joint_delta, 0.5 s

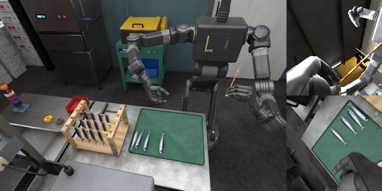R joints 77 72 -76 94 120 -63 94, 480 -274 263, 6 97 -22, 36 -23 -90, 16, tips 15 25 124, 15 69 126, 6 43 74, -10 40 66, -21 39 59. L joints 52 7 -19 53 -40 102 98, 459 28 331, -40 -90 -18, 24 9 -97, 0, tips 15 -39 124, 22 -53 125, 4 -51 125, -13 -48 121, -27 -49 109. Torso joints 381. Base. Camera 1118 -204 876, -70 -21 -68, -23 97 -7

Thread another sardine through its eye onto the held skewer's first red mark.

R544399400478108472759501t500500500i499500500m500500500r500500499l500500500 L500501500501500500500501t499484494i499509496m500504498r501503499l500500500
